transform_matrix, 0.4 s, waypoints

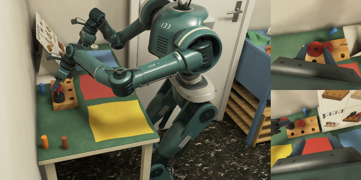R 450 -241 965, 49 0 -87, 0 -100 0, 75. L 578 -77 890, 46 -19 -87, -37 -93 0, 51. Base. Camera 572 1035 1583, -27 -79 -55, -95 30 4
right matrix: 0.870 -0.001 0.493 0.450 -0.001 -1.000 0.000 -0.241 0.493 0.000 -0.870 0.965; gripper: 0.075
left matrix: 0.806 -0.374 0.459 0.578 -0.323 -0.927 -0.188 -0.077 0.496 0.003 -0.868 0.890; gripper: 0.051
base: 0.000 0.000 0.000

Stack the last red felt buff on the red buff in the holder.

right matrix: 0.870 0.000 0.494 0.450 -0.001 -1.000 0.001 -0.241 0.494 -0.001 -0.870 0.965
left matrix: 0.790 -0.418 0.448 0.574 -0.361 -0.908 -0.210 -0.130 0.495 0.004 -0.869 0.887; gripper: 0.047
